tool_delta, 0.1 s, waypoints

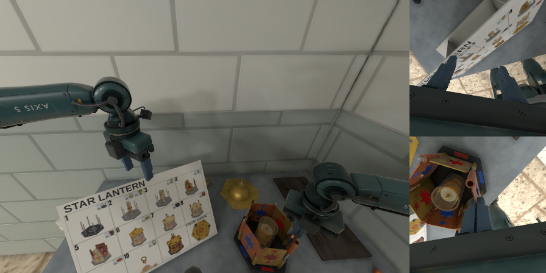R 265 444 201, 0 100 0, 81 0 -59, 1. L -183 287 283, -1 100 0, 89 1 -46, 68. Base. Camera 620, 0 53 85, 100 0 0

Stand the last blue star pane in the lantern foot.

R500500516501501500499 L500500500 B500500500
